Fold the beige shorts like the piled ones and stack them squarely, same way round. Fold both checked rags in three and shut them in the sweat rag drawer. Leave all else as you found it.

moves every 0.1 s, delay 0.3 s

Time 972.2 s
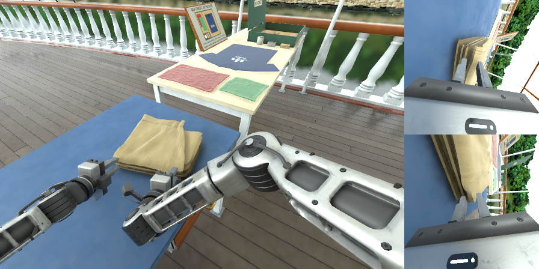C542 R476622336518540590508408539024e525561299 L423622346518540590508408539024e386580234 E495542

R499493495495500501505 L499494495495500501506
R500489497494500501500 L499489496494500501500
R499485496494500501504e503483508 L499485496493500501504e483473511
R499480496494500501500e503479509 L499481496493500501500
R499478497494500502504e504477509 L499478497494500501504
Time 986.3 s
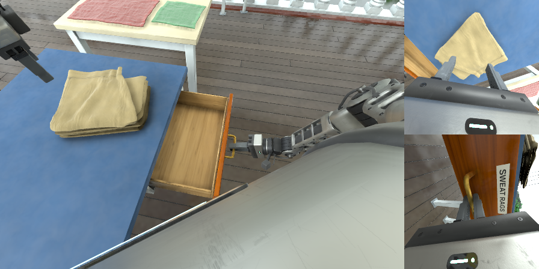C560 R528661327410540518460409507009e588569305 L402572336495599513431487571069e395543262 E475560

hold
hold
R510500494
R515500493
R518500493
R516500494
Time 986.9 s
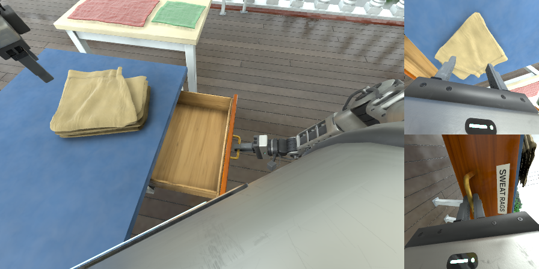C560 R532661327410540518460409507009e590568305 L402572336495599513431487571069e395543262 E475560

R514500494
hold
hold
R506500496
R498500497499500499530
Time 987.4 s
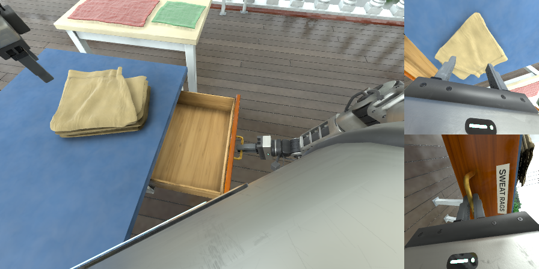C560 R535661326410539518461408507009e590568304 L402572336495599513431487571069e395543262 E475560

R497500498499500499500
hold
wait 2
R504499499
R510497498
R517494496
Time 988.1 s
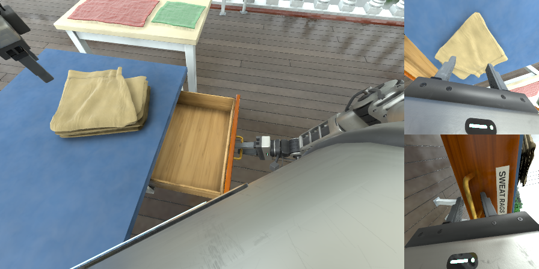C560 R534661326410541518460409508039e591568304 L402572336495599513431487571069e395543262 E475560

R521492496
R521490495
R519489496500501500500
R516488497498503496500
R513487497497505492503
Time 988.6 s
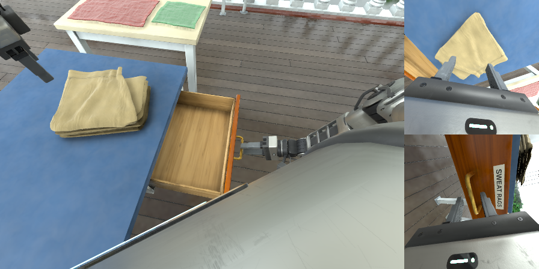C560 R541659325411541518460409508039e594565303 L402572336495599513431487571069e394543262 E475560

R512484497497506491500
R511481497496506491500
R511478497496506491500
R510476497496506491500
R510474497496506491500
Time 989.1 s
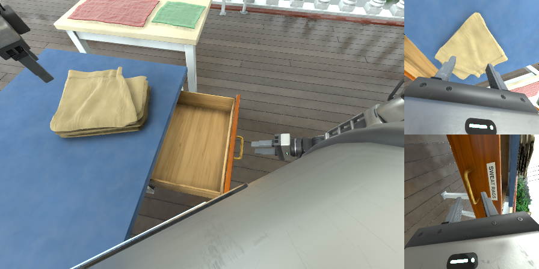C560 R549652322416550523452413514042e604553301 L402572336495599513431487571069e395543262 E475560

R509471497496507491500
R508469496497507491500
R507467496497506491500
R507465497496506491500
R506463497496506491503
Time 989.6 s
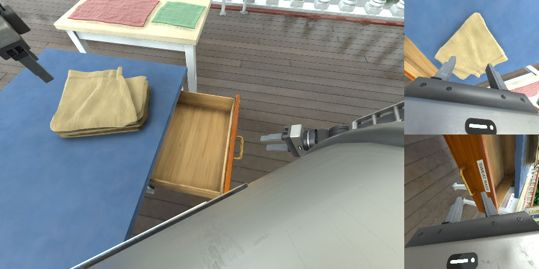C560 R555638321430566528440425528042e614533293 L402572336495599513431487571069e394543262 E475560

R504462497496506491500
R503463497496506492500
R502477498498503495500
hold
hold
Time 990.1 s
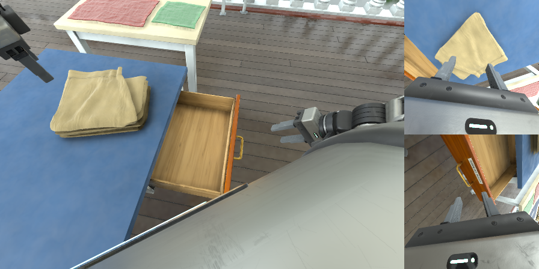C560 R559618319447579530432439540045e619513279 L402572336495599513431487571069e395543262 E475560

R500501500
hold
R499501502
R499503507500501499500
R499506514500503497500
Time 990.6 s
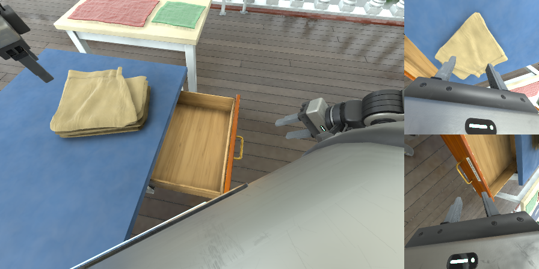C560 R559612318451582530430443543045e618507277 L402572336495599513431487571069e395543262 E475560

R498508521500504496500
R496510527500504495500
R493510532500505494500
R489508535499505494500e497527519
R485504538497504493500e494528523
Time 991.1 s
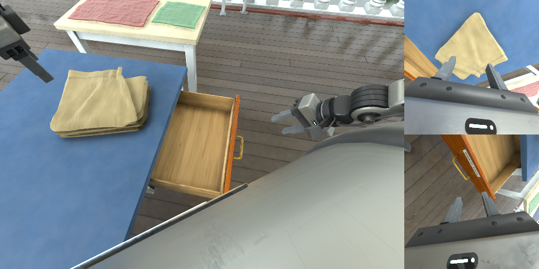C560 R558615326456584532430446546045e618512279 L402572336495599513431487571069e394543262 E475560

R480499538496504493500e490528528
R475493537495503492500
R471486533494501492500e481523535
R467478529492499492500e477514536
R465470524492497492500e471508538
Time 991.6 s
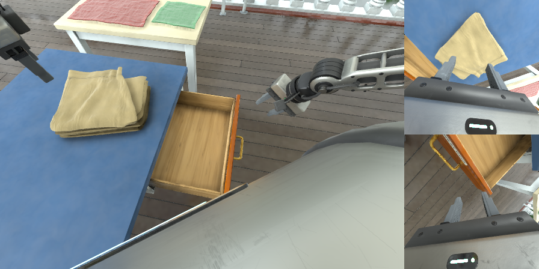C560 R550617346470590531428457555045e616526291 L402572336495599513431487571069e394543262 E475560

R465464517492496492500e469502536
R467458511492494492500e467495534
R470455506492493492500e468489530
R474455501493493492500e470487525
R478456498494493492500e472485521
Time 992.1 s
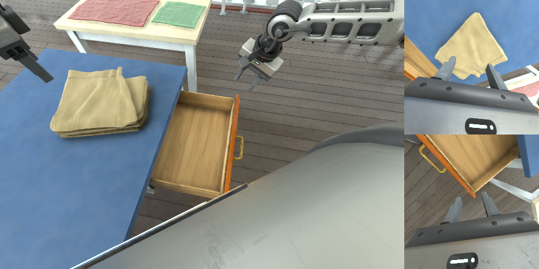C560 R531602359483597515420477556045e602534310 L402572336495599513431487571069e395543262 E475560

R483460496495493493500e475486516
R487467495496494494500e480486511
R491475495497495495500
R495483496498497497500
R498492498
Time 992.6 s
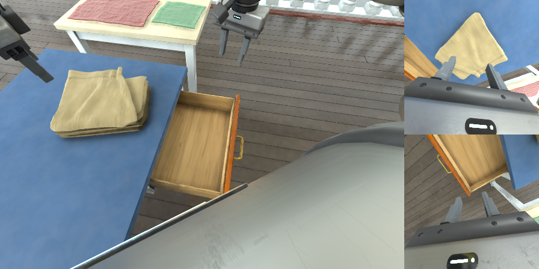C560 R519578359496600502411495546045e586527323 L402572336495599513431487571069e395543262 E475560

hold
hold
hold
hold
R500500500
B493500500
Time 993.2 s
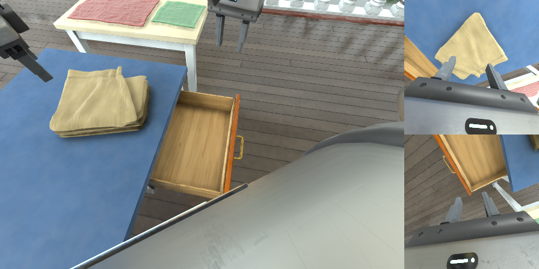C560 R517571357500600500410500543045e581522326 L402571336495599513431487571069e395542262 E475560

B480500500
B466500500
R501498497501499500500 B455500500
B446500500
R500500500 B441500500
B440500500
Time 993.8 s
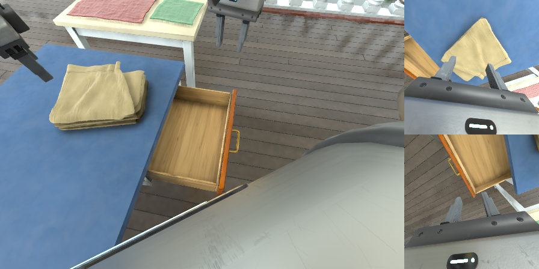C560 R517571357500600500410500543045e580522328 L402571336495599513431487571069e394542264 E475560

B442500500
B448500500
B456500500
B468500500
B481500500
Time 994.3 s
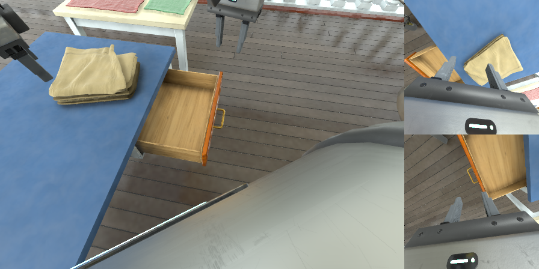C560 R517571357500600500409500542045e580522329 L402571336495599513431487571069e393542265 E475560

hold
B500500504
B501500510
B500500516
B500500522
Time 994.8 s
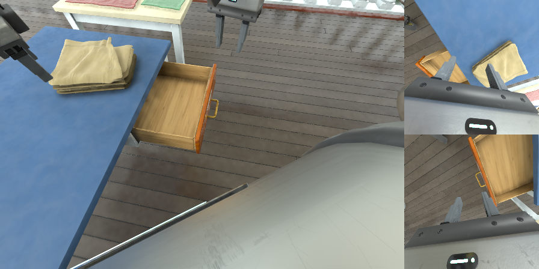C560 R517571357500600500409500542045e581522326 L402571336495599513431487571069e394542262 E475560

R499500500 B500500528
L499501500 B500500534
B499500539
B499500545
L500500499 B500500550
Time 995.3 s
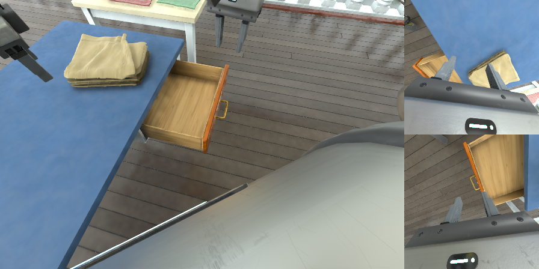C560 R516571357500600500409500542045e583522325 L402571336495599513431487571069e395542264 E475560

R499500500 B500500554
L499500500 B500500559
B500500563
B500500567
B500500571
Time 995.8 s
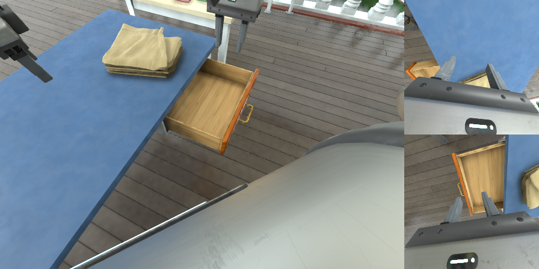C560 R516571357500600500409500542045e583522324 L402571336495599513431487571069e395543264 E475560

B500500574
B500500576
L500500499 B500500579
B500500581
R499500500 B500500582
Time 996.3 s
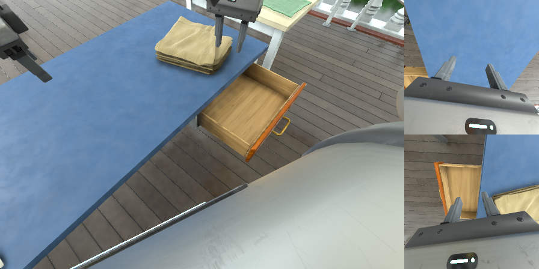C560 R516571357500600500409500542045e584522323 L402571336495599513431487571069e395543265 E475560

B500500583
L500500500 B500500583
B500500583
B500500583
B500500583
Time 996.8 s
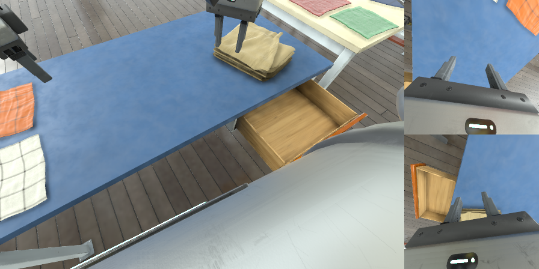C560 R516571357500600500409500542045e584522323 L402571336495599513431487571069e395543265 E475560

B500500582
B500500580
B500500577
B500500574
B500500571
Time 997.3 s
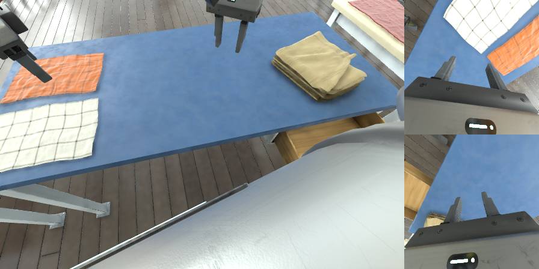C560 R516571357500600500409500542045e584522323 L401571336495599513431487571069e395543265 E475560

B500500568
B500500565
R501500500 B500500561
B500500556
L501500501 B500500551
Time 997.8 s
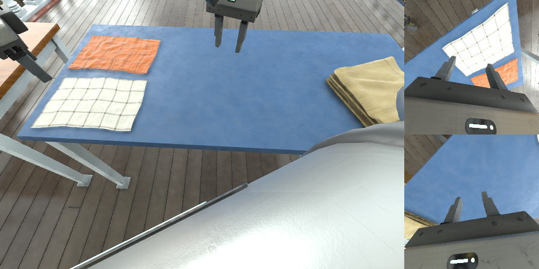C560 R516571357500600500409500542045e583522324 L402571336495599513431487571069e395543264 E475560

B500500547
B500500541
B500500536
R501500500 B500500530
B500500524
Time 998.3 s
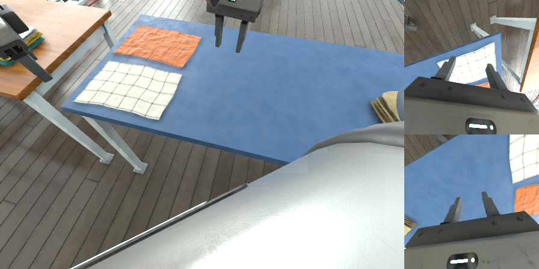C560 R516571357500600500409500542045e583522325 L402571336495599513431487571069e395543264 E475560

B500500518
R501500500 L501500501 B500500512
B500500506
B504500502
B515500500
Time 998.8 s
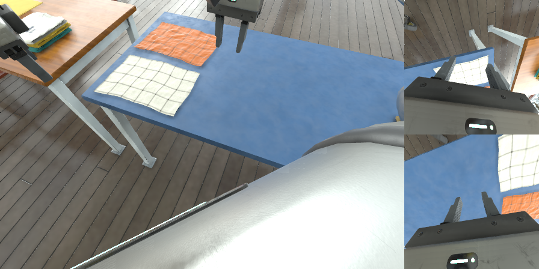C560 R516571357500600500409500542045e582522325 L402571336495599513431487571069e395543263 E475560

B530500500
B543500500
L499502502 B552500500
B557500500
B558500501
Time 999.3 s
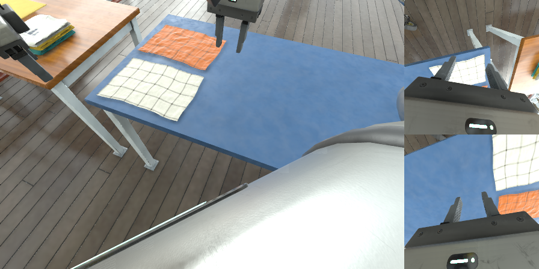C560 R516571357500600500409500542045e582522324 L402571336495599513431487571069e395543260 E475560

B555500501
B548500500
R501499499 B538500500
B525500500
hold
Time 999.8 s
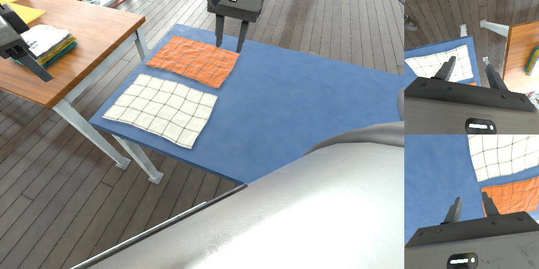C560 R517571357500600500409500542045e583522323 L402571336495599513431487571069e396542259 E475560

hold
hold
hold
hold
hold
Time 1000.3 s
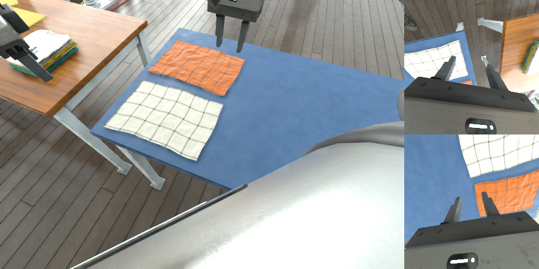C560 R517571357500600500409500542045e581522326 L402571336495599513431487571069e394543263 E475560

hold
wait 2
E507497
E529487
E557475
E577465
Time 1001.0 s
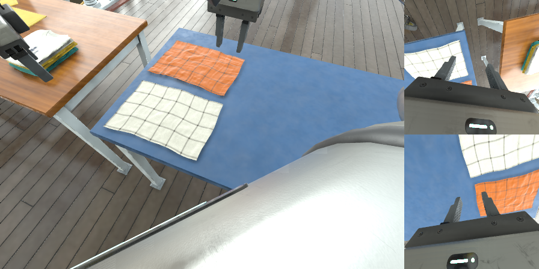C560 R517571357500600500409500542045e581522326 L402571336495599513431487571069e395542262 E475560

E577465
E555475
hold
hold
hold
